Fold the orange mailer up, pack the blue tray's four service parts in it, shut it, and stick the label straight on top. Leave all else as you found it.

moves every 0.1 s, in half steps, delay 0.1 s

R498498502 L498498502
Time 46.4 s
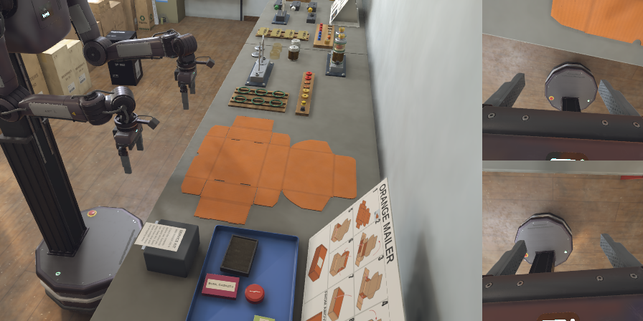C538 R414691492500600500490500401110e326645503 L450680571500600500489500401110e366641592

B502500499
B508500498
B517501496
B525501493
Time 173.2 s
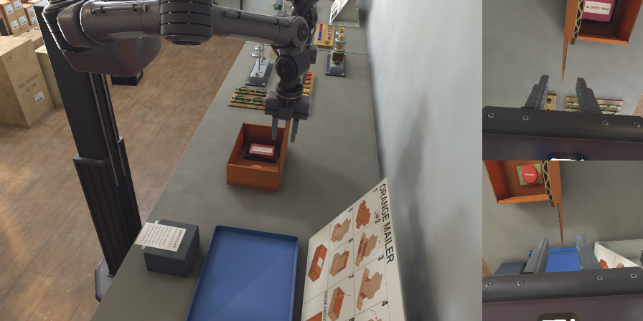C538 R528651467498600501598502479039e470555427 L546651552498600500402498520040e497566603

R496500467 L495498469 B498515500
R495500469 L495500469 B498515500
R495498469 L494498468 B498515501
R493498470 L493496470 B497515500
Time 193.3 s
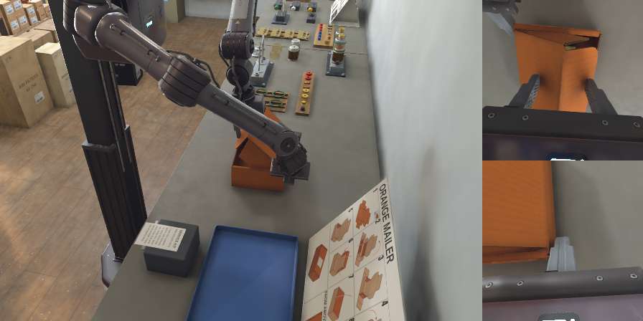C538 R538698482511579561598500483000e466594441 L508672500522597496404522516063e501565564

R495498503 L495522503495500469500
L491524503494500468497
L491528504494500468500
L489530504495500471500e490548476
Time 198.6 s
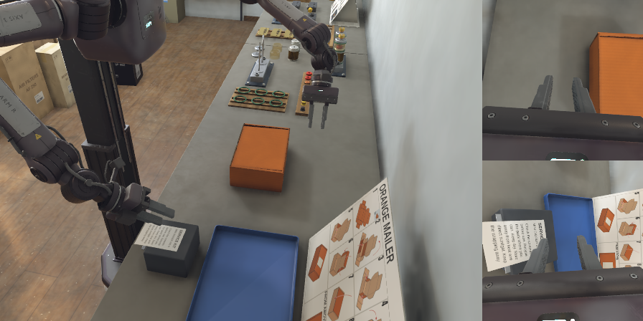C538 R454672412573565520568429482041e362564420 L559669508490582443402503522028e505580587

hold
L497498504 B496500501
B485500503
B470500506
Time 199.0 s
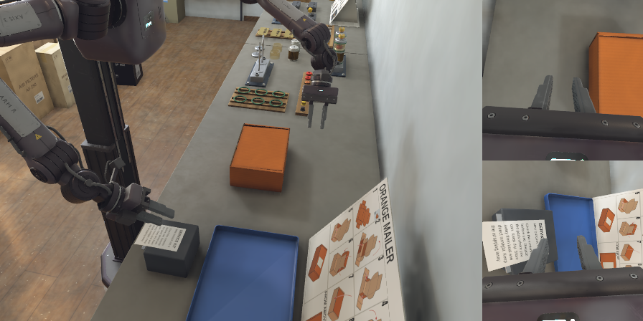C538 R453673412573566520569429482041e360564420 L558669508489582444402502521028e502580588

R489496506498500500500 B457499508
B452499509
B456500508
B468500506
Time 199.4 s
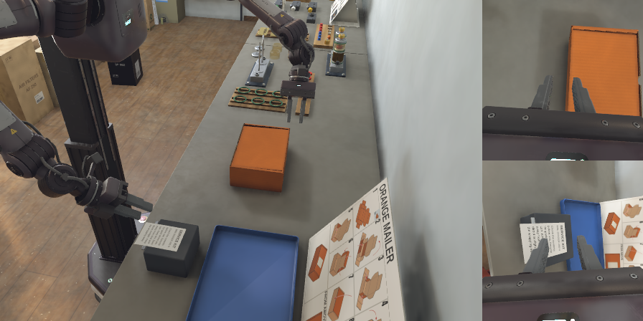C538 R436672418573565521569429484041e347563422 L539668516492582443402503519028e487579594

B485500503
hold
R519504497
hold
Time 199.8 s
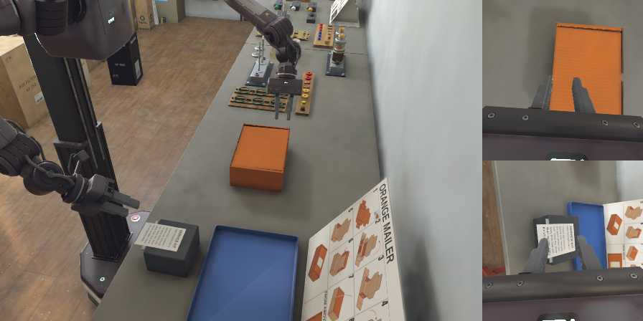C538 R432673419572565522569429485041e341564423 L534668518492582443402503518028e477580594

hold
hold
hold
hold
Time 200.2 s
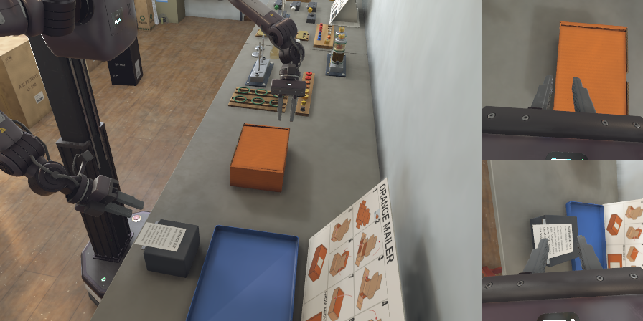C538 R432672419572566522569429485041e341563424 L534668519492582443402503518028e478580596

hold
hold
R500540500
R492578499e573530456
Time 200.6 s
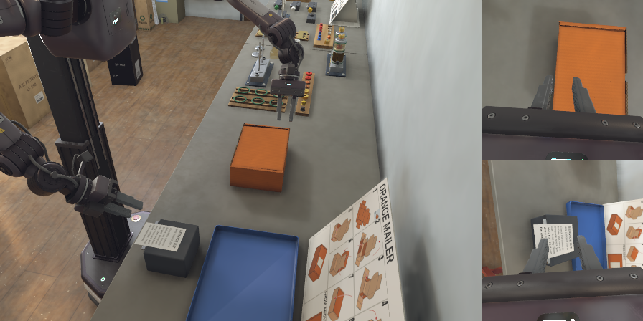C538 R433674419572566522569429485041e341564423 L535669518491582443402503518028e478580595

R503576494500498500500e596532450
R518558493e597530461
R527544495e587528471
R529532497
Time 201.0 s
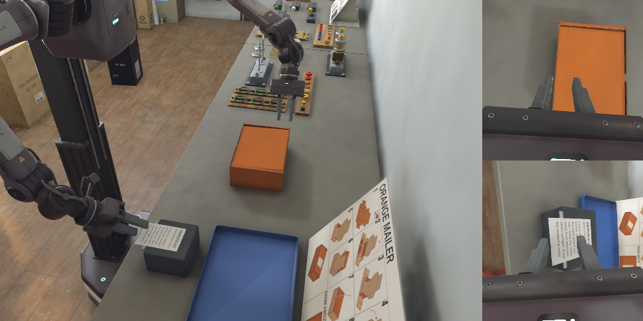C538 R435689417572566523569430485041e359570414 L535668518492582443402503518028e478580596

R520508502
R508484501
R500472502
R498472502500500500460e484488501
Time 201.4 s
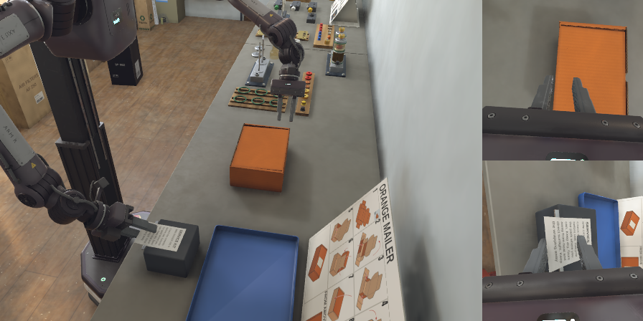C538 R440690417572566523569430485041e365573412 L535669518492582443402503518028e478580596

R498484502500500500460
R500496502500500500460
hold
R500498502500500500465
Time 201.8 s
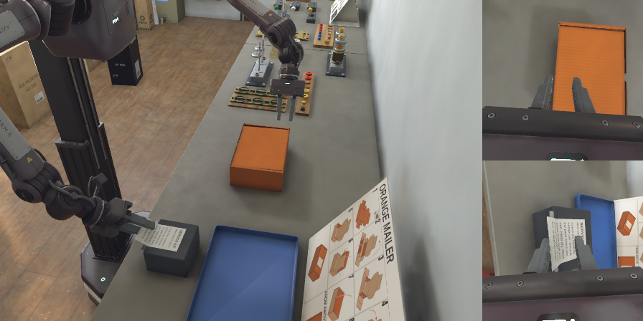C538 R440688416572566523569430485020e363570413 L535669518492582443402503518028e478580595

hold
hold
hold
hold
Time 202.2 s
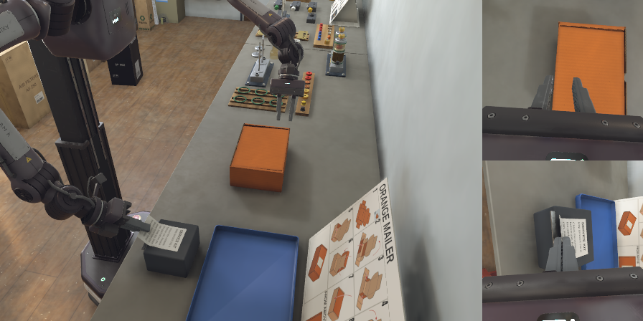C538 R439688417572566523570430485000e362570413 L535668518492582443402503518028e478580596

hold
hold
hold
R504464503
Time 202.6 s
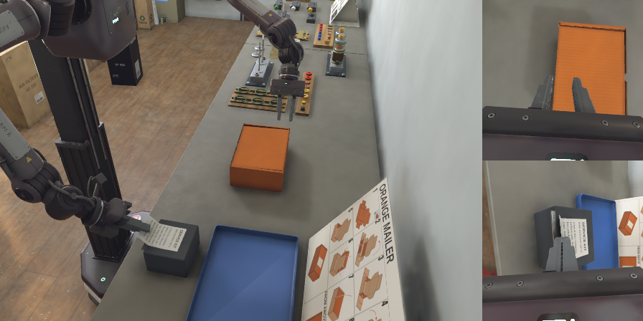C538 R439688417571566523570430485000e362570413 L535669518492582443402503518028e478580595

R502432502e452460518
R493412505
R490404510
R506412532
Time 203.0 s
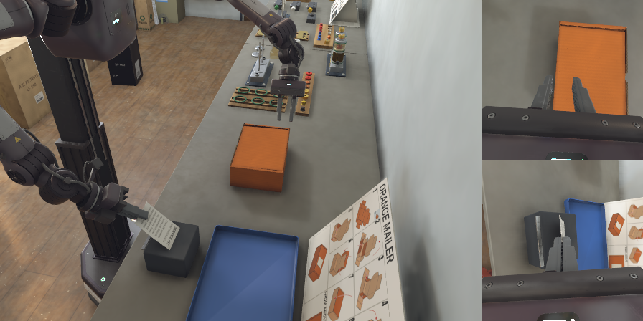C538 R439673417572566523570430485000e353563417 L535669518492582443402503518028e478580596

R528432558498500498500
R553460577
R570484586500498498500
R577492589501498496500
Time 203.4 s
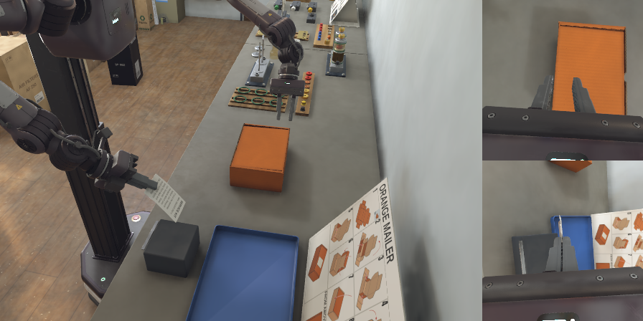C538 R449661432572565523569429486000e348558420 L535669518492582443402503518028e478580595

R577494591 L498498502
R572494594498500498500
R570492594499498496500
R573492592
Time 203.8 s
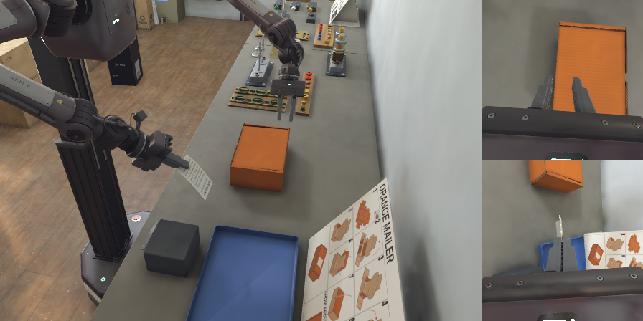C538 R467660452574564523567427487000e361567413 L535669518492582443402503518028e478580596

R575492593
R575494593500500498500
R575494591499500496500
R573492590e609548505
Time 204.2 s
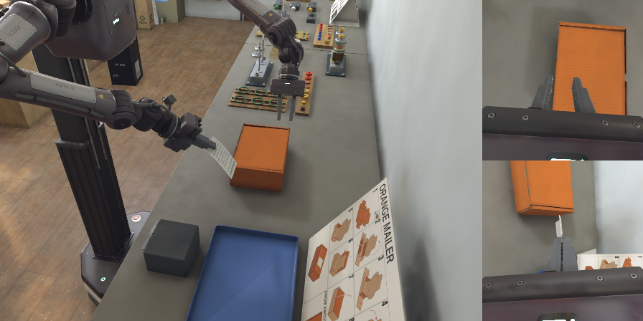C538 R482659470574563524566426487000e376575410 L535669518492582443402503518028e478580596

R573492592498500498500e619538515
R573492592498498498500
R571494592500498498500
R573494592501500496500
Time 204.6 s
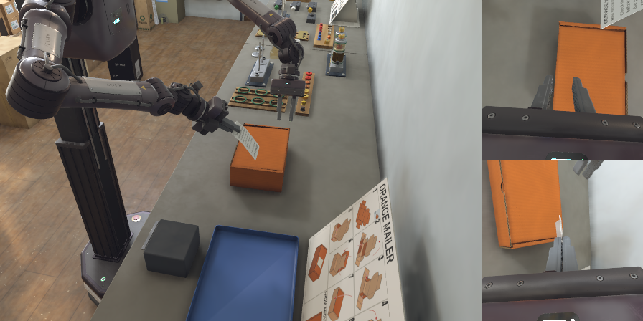C538 R499658490575561524565425488000e401585413 L535669518492582443402503518028e478580596

R569500590
R554532573
R535562551498498498500e558538551
R516548525
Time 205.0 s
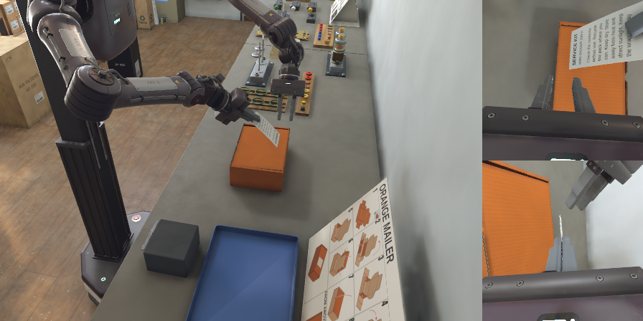C538 R514665508576560524564424488000e424595427 L535669519492582443402503518028e478580596

hold
hold
hold
R498500500
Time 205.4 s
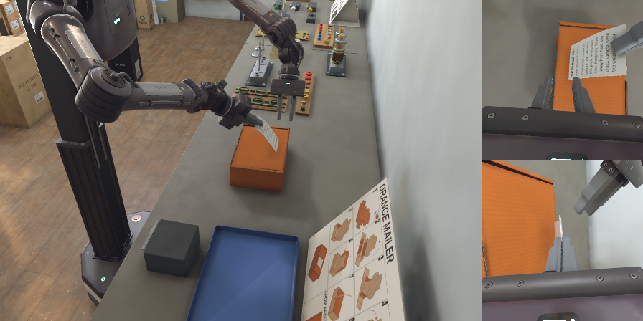C538 R514667509577560524563423489000e425596428 L535668518492582443402503518028e478580596

hold
R500510500
R500526500
R494534501502500500500 L488508500502500502500
